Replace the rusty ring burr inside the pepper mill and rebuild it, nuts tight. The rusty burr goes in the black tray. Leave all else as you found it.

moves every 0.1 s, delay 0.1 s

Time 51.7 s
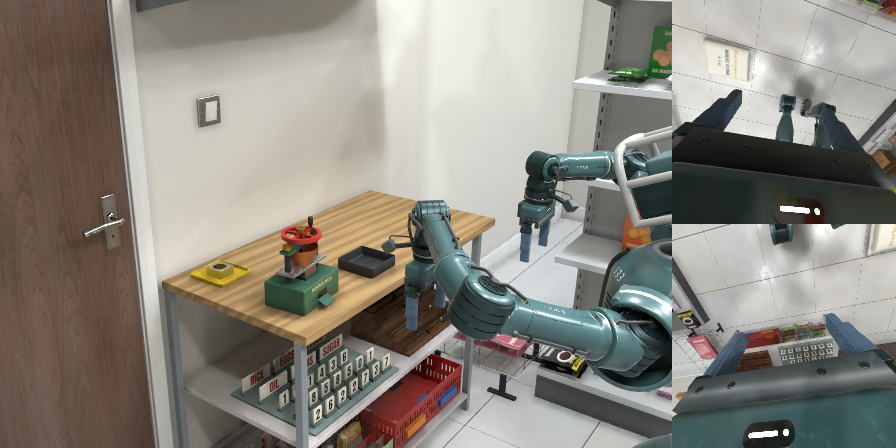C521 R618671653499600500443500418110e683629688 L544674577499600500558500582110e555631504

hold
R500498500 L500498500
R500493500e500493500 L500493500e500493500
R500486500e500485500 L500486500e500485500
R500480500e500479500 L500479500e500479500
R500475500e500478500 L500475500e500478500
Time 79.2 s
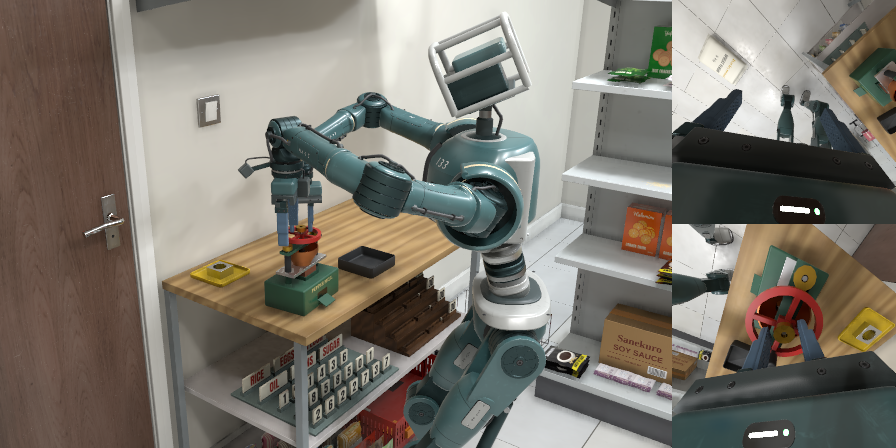C521 R474674699500600500400500501037e522605754 L473639604500600500511500599110e518596545

R500500500501554500500
R500500500501554500500
R500500500500554500500e500493497
R500500500500554500500
R500499500500553500500
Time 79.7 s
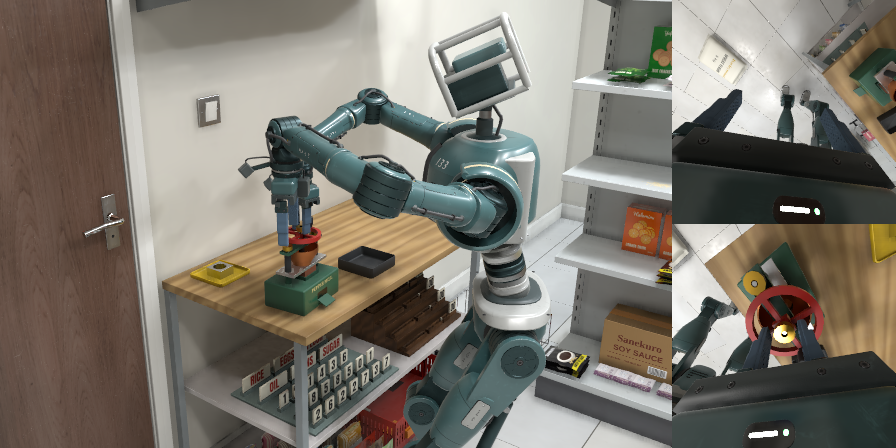C521 R474674699501600499445501584037e522602753 L473639604500600500511500599110e518596545

R500500500501554500500
R500500500501554501500e501490496
R500500500500554501500
R500500500500554500500
R500500501500554500500e500490494
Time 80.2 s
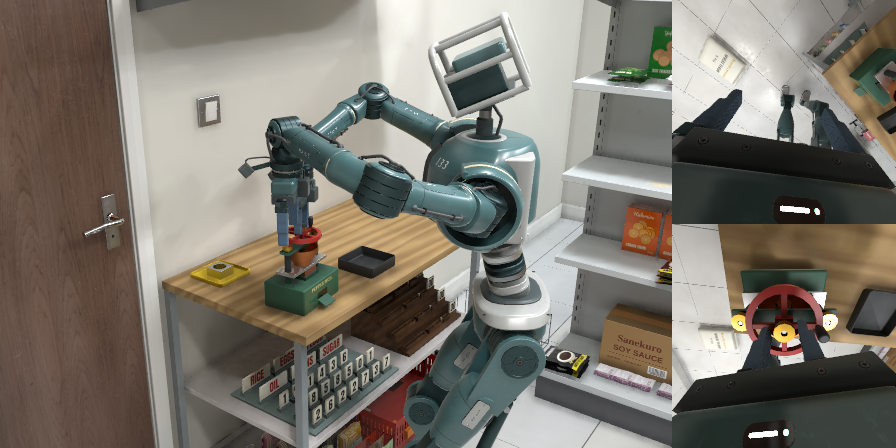C521 R474674699500600499539501592037e523598752 L473639604500600500511500599110e518596545

R500500500500550500500
R500499500500532500500
hold
hold
hold
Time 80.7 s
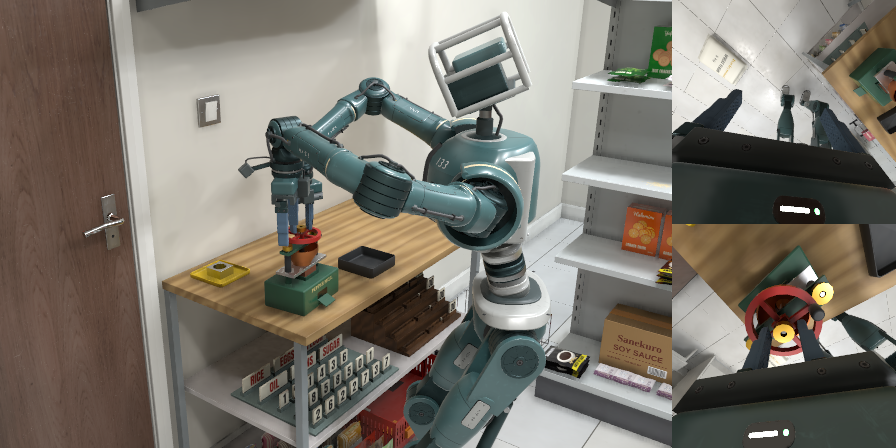C521 R474674699500600499583500555037e523595750 L473639604500600500511500599110e518596545

R500500500500498500463
R500500500500493500500
R500500500500476500500
R500500500500457500500
R500500500500447500500
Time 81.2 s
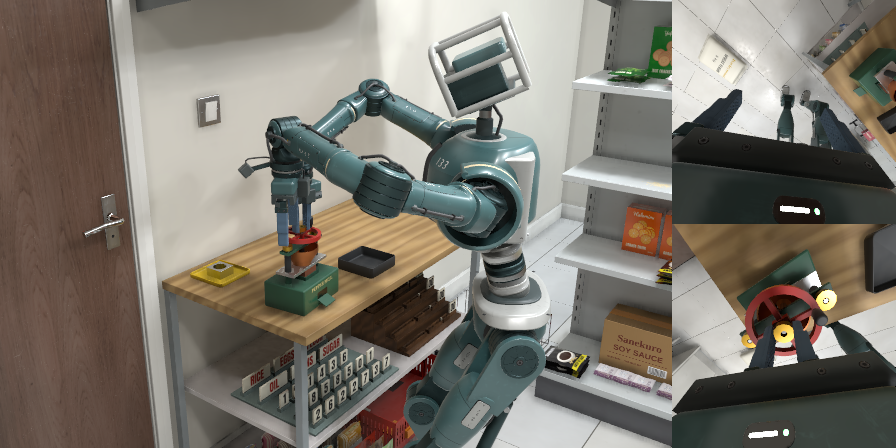C521 R474674699500600499567500574025e523595750 L473639604500600500511500599110e518596545

R500500500500445500500
R500500500500445500500e499508503
R500500500500445500500
R500500499500444500500
R500500499500445499500e499506502
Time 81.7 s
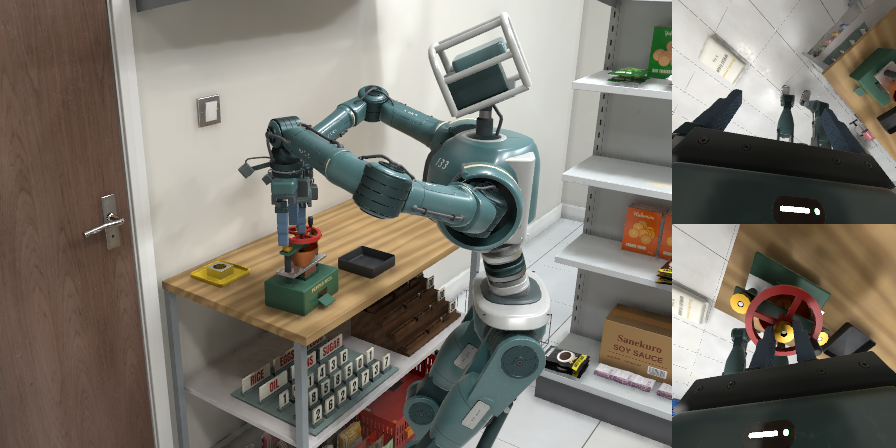C521 R474674699500600500475500597025e523600753 L473639604500600500511500599110e518596545

R500500499500445499500
R500500499499445500500
R500500499499444499500
R500500499499444499500e500506502
R500500499499444499500
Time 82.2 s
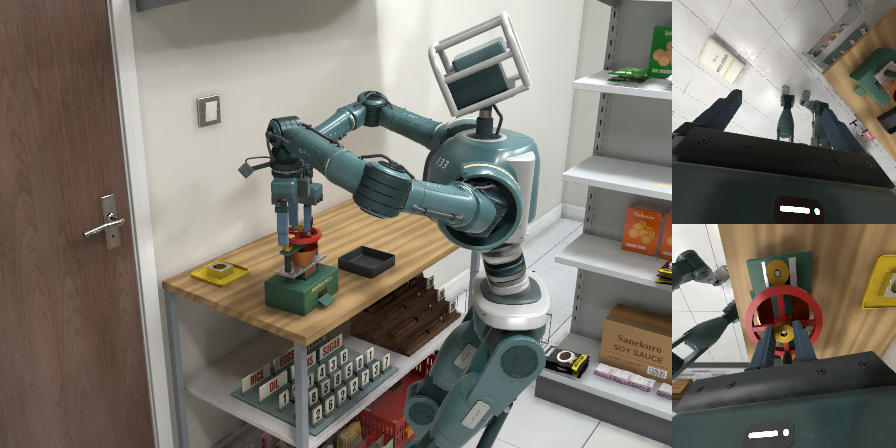C521 R474673699500600500405500530025e522604754 L473639604500600500511500599110e518596545

R501500499499445499500
R501500499499445499500e500505502
R501500499499445499500
R501499499500445499500
R501499499500445499500
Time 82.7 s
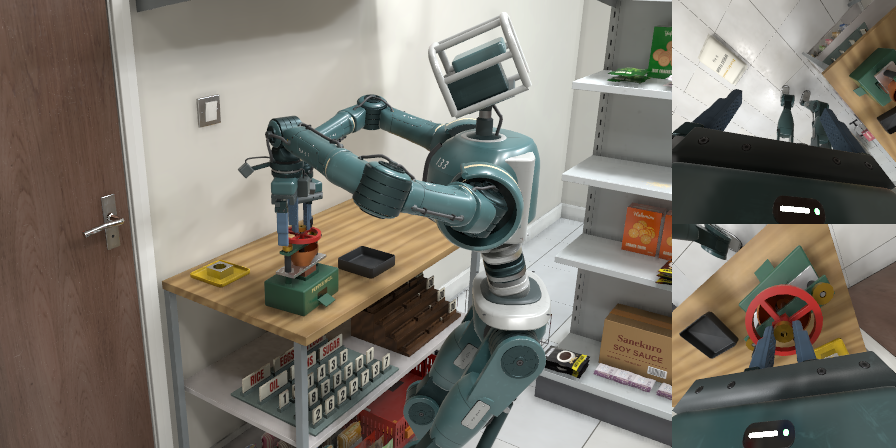C521 R474673699500600500423500436025e522607755 L473639604500600500511500599110e518596545

R501498499499444499500e500503501
R500499499499444499500
R500499499500445500500
R500499499500449500500
R501499499499467500500
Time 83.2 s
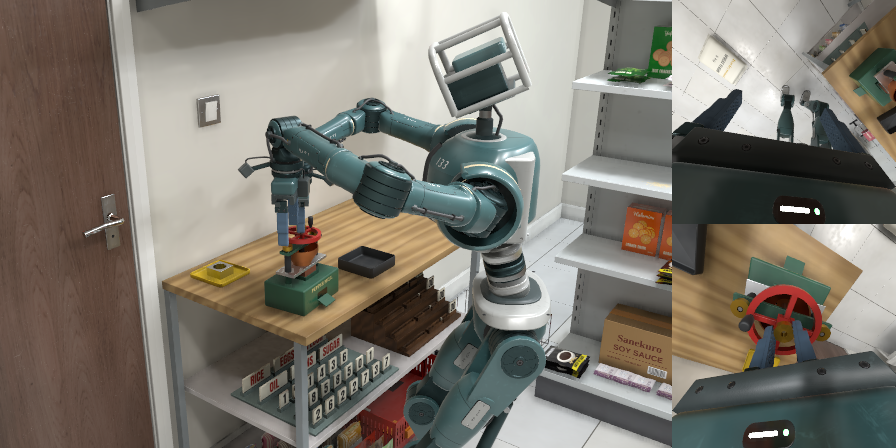C521 R474673699500600500512500401025e522609755 L473639604500600500511500599110e518596545

R500499500499487500500
R500500500500498500500
hold
R501498500500502500500
R501485503500509500500
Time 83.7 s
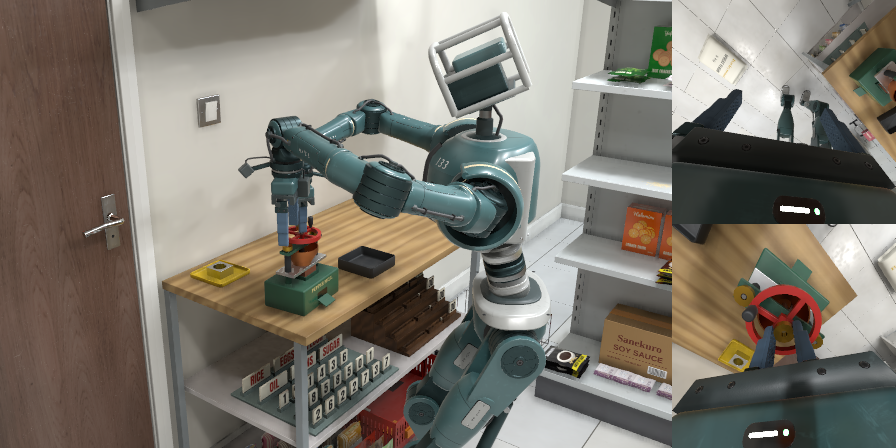C521 R474673699500600500531500405025e522610756 L473639604500600500511500599110e518596545

R503473508500519500500e508482504
R507470518500534500500e515482512
R510475529501545500500e521487519
R512487536501550500500e524492522
R513499538500552500500
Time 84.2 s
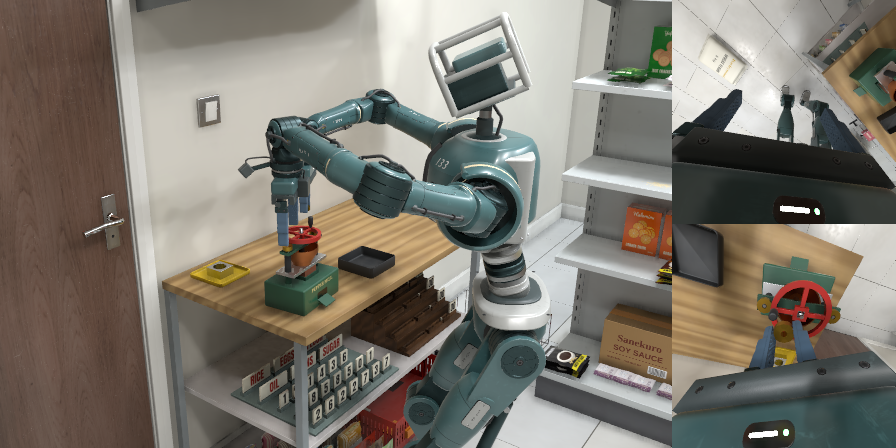C521 R477661708500600500478500403025e528604760 L473639604500600500511500599110e518596545

R513511536500552500500
R512521534501552500500
R511533531501551500500
R510541527500552500500e516513514
R509548522500552500500
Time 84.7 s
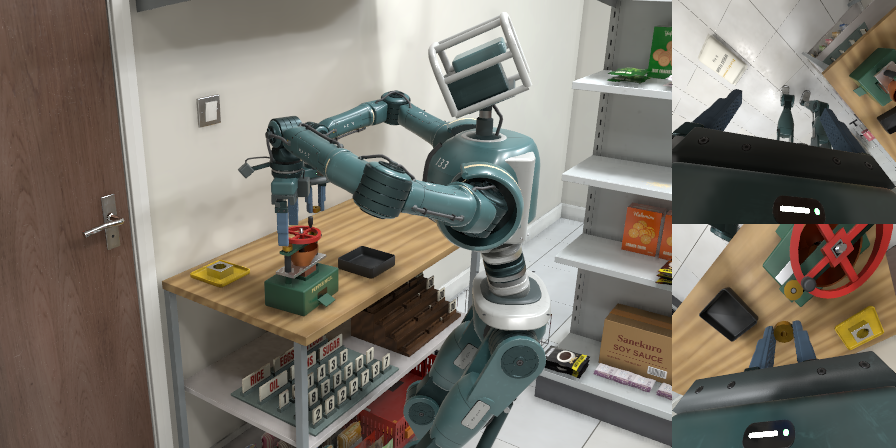C521 R484671726500600500408500461025e540607772 L473639604500600500511500599110e518596545

R507552518501551500500
R506556513501549500500
R504556510500548501500
R503558507500547501500e494519498
R502557505500545501500
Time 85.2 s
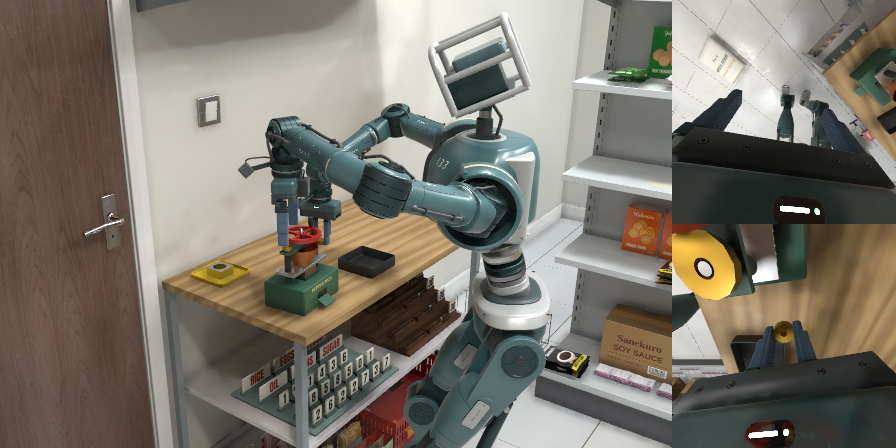C521 R487700734501600500413501549025e542617775 L473639604500600500511500599110e518596545

R501551503500538501500
R502545501500531500500
R501531500500517500500
R500518500500506500500
R499507500
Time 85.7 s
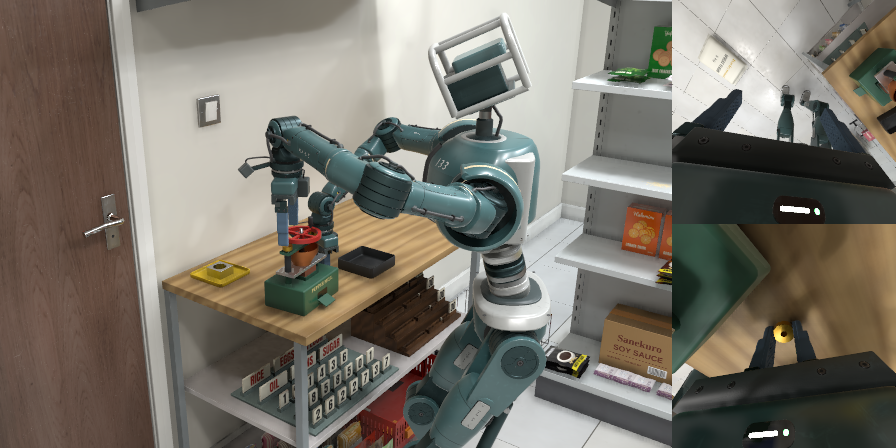C521 R487723735501600499449501586025e538627772 L473639604500600500511500599110e518596545

R500502500
hold
R500502500500500500500
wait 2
R500502500500500500525
hold
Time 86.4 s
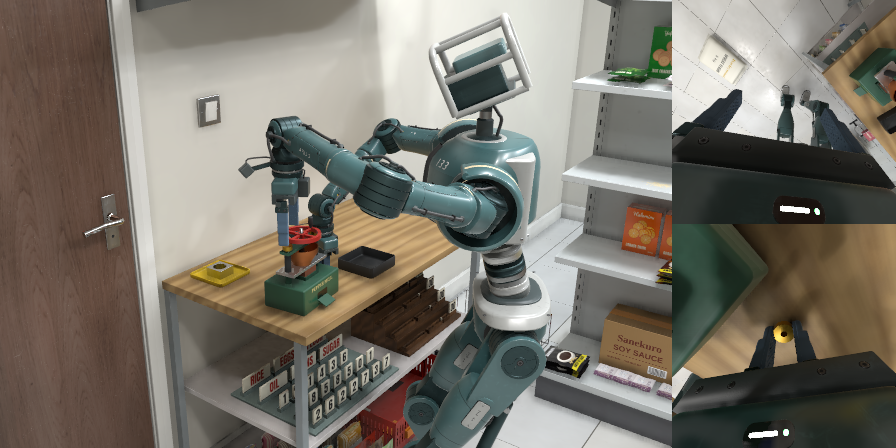C521 R487724735500600499450501587026e537628772 L473639604500600500511500599110e518596545

hold
hold
hold
hold
R500497500
R500482500
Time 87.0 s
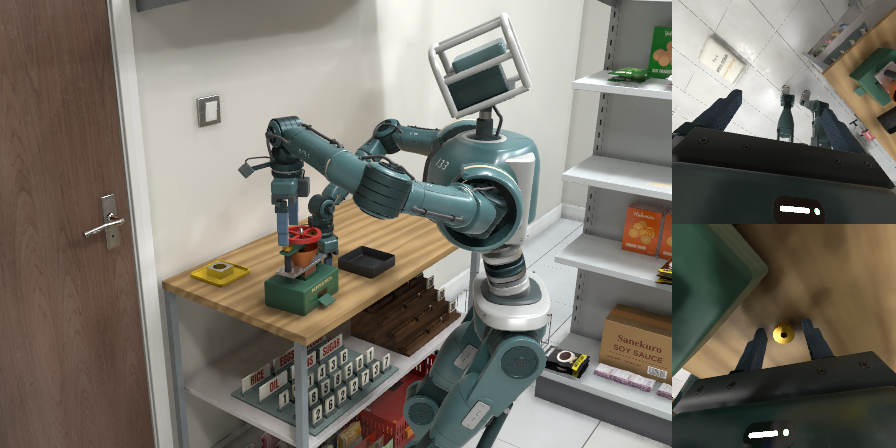C521 R487724735500600500450500587050e537628772 L473639604500600500511500599110e518596545

R499465499500501500500
R499452499500503500500e510477507 Le500500499
R499444498500504500500e509474505
R498441496500504500500
R497441493500504499500
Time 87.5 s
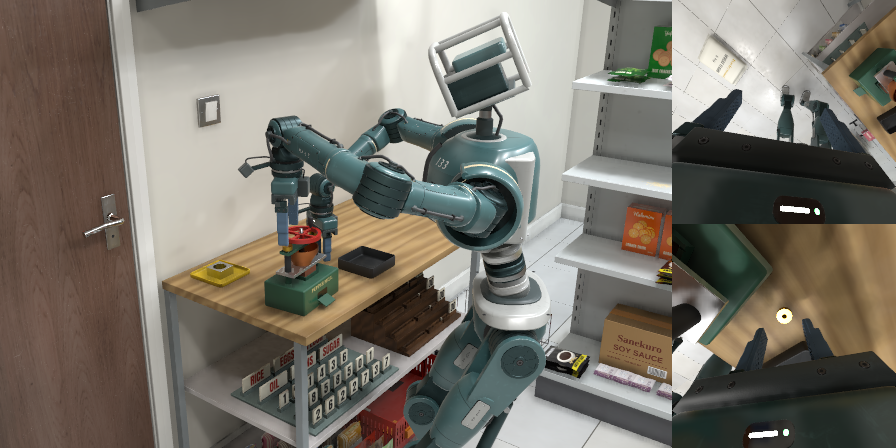C521 R487705734500600499453500588050e542620775 L473639604499600500511500599110e518596545

R495441490500505499500
R494442486500505500500
R493444481500505500500
R491447477500505499500e488475487
R488454468500505499500
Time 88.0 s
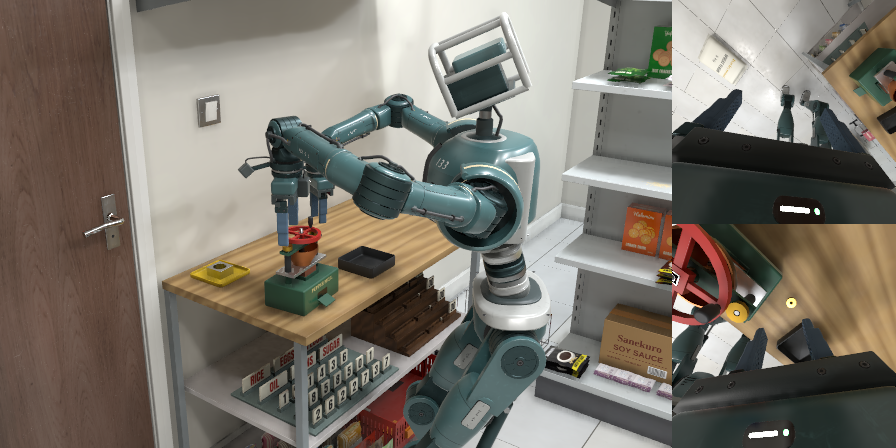C521 R485674728500600499460500592050e543609774 L473639604500600500511500599110e518596545

R485463460500506500500
R483481452500506500500
R482499449500506500500
R485516458500505500500
R489523471500504501500
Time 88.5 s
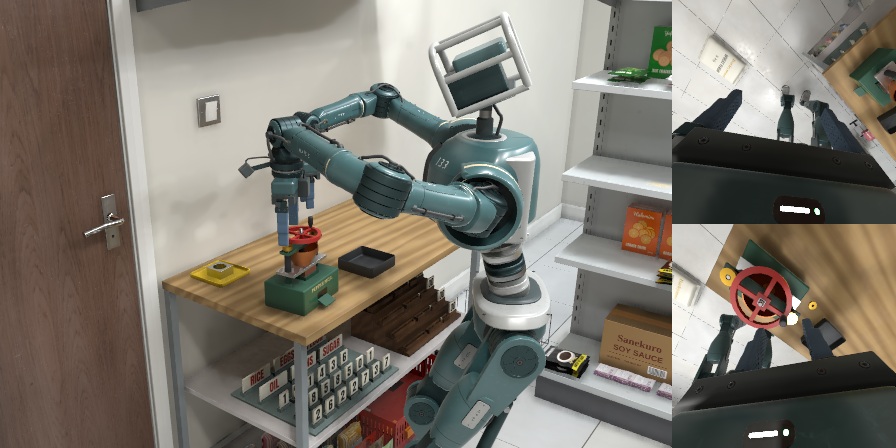C521 R477659706501600500470501595050e529600760 L473639604500600500511500599110e518596545

R495518486
R498507495500501500500
hold
R500500501
hold
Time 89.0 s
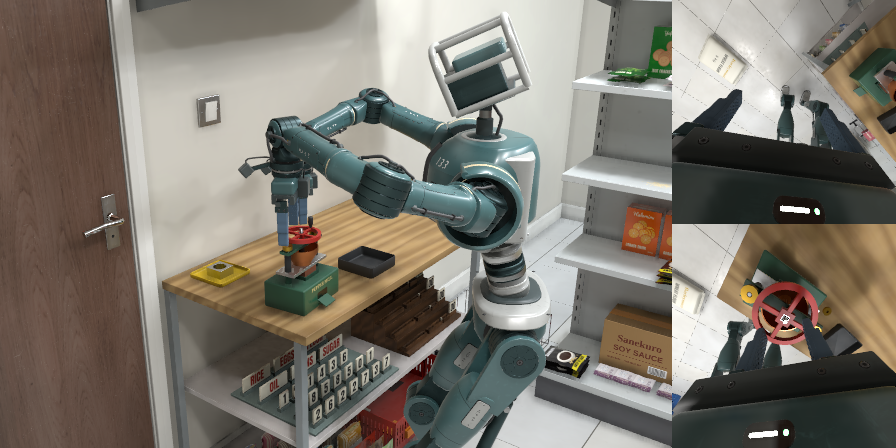C521 R474666698501600500474500597050e523602754 L473639604500600500511500599110e518596545

hold
R500510501e500501500
R500520501499500501500e500505502
R500523501
R500519501
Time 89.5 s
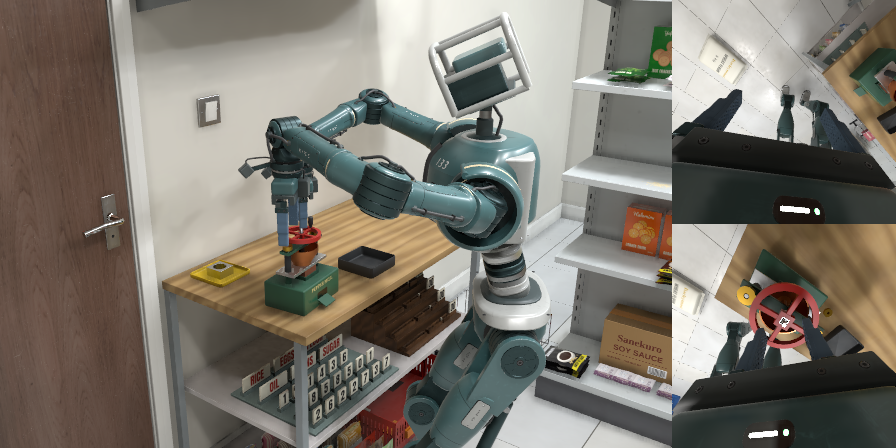C521 R474670699500600499474501597050e523603754 L473639604500600500511500599110e518596545

R500516500
R500512500
R500507500
hold
hold
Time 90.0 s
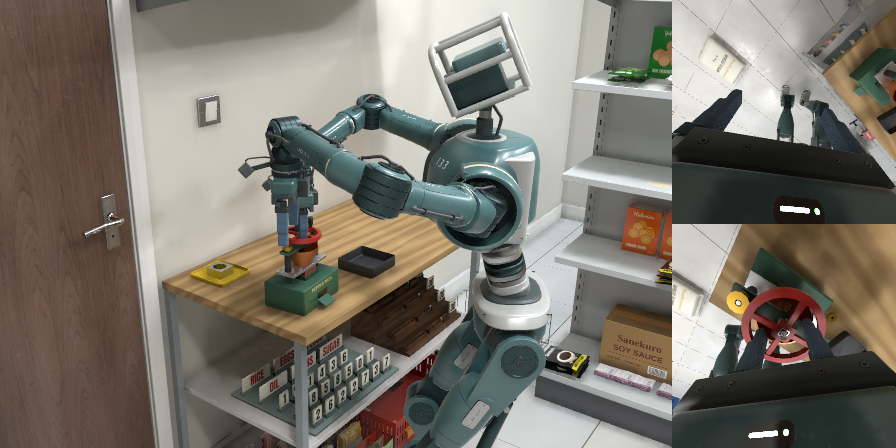C521 R474678699500600499474501597050e522606754 L473639604500600500511500599110e518596545

hold
R500500500500499500460
R500500500500499500460
R500500500500500500460
R500500500500500500462
hold
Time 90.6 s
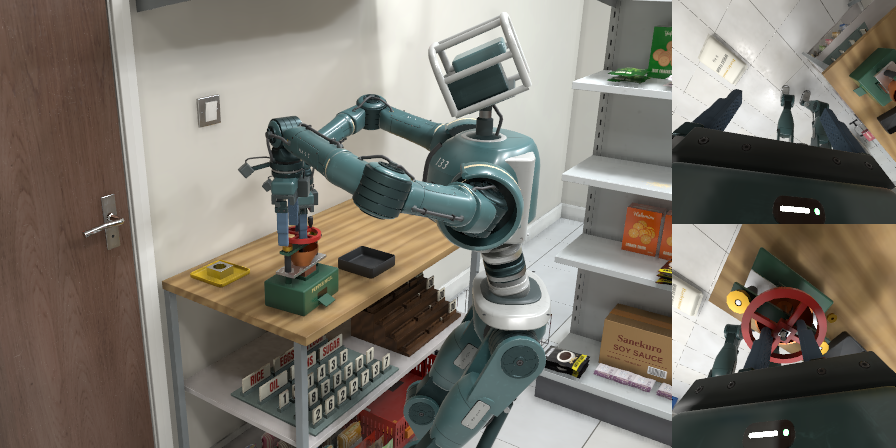C521 R474678699500600499473501596035e522606754 L473639604500600500511500599110e518596545

hold
R500493501
R500480500
R501470504
R503469514
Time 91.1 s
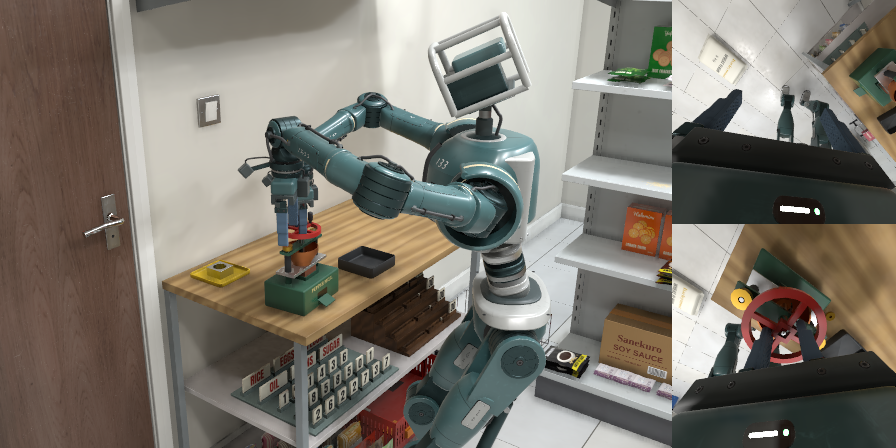C521 R474673699500600499473501596034e523605755 L472639604500600500511500599110e518596545

R506478529
R509491545
R511504556501501499500
R512513559e532509530
R512520557e532512527
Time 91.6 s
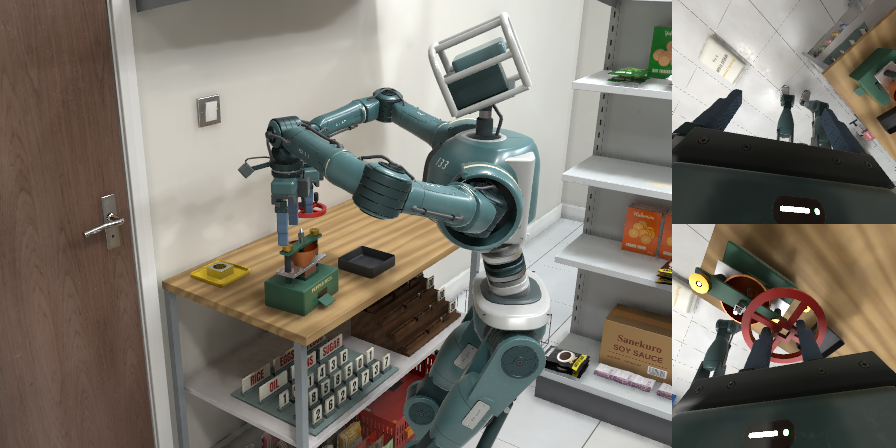C521 R478667720500600499474501597034e534604766 L473639604500600500511500599110e518596545

R512523555e531515524
R511527554e530516521
R511530553e527516517
R511533550e524517514
R511536548e521515511
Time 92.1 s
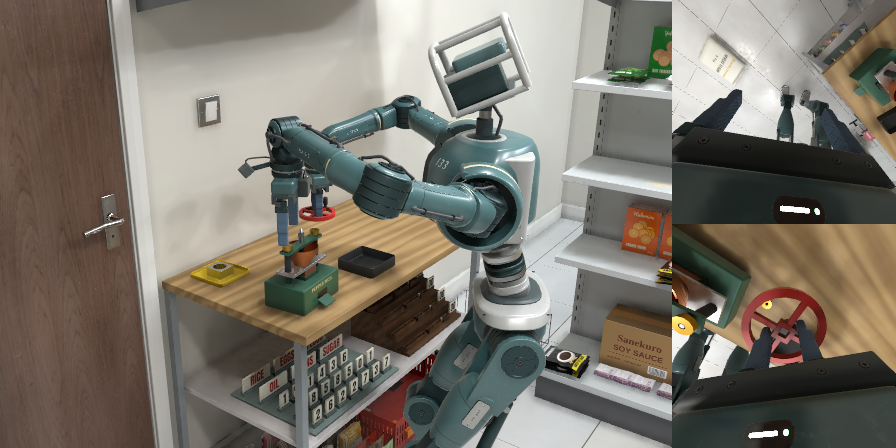C521 R484681749500600499474501597034e549612778 L473639604500600500511500599110e518596545

R510540546
R509543543
R508547538
R507550532
R505550524
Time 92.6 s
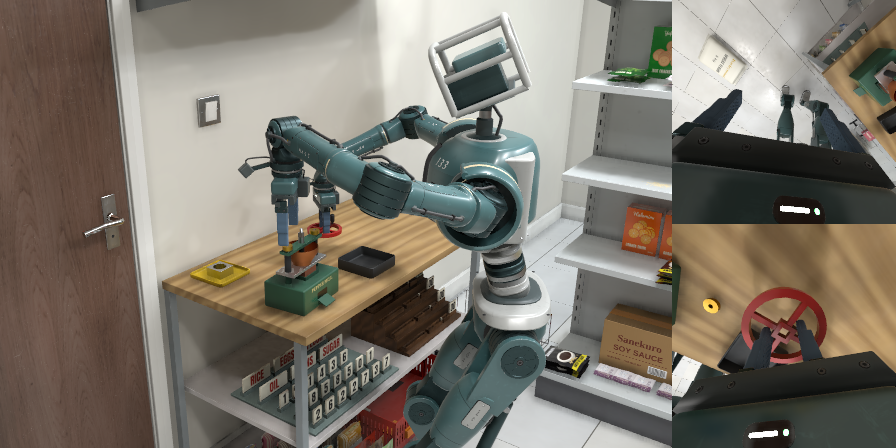C521 R488705771500600499474501597034e556620782 L473639604500600500511500599110e518596545

R503546514
R501537505
R500524501e489506495
R500512499e493502497
R500504499
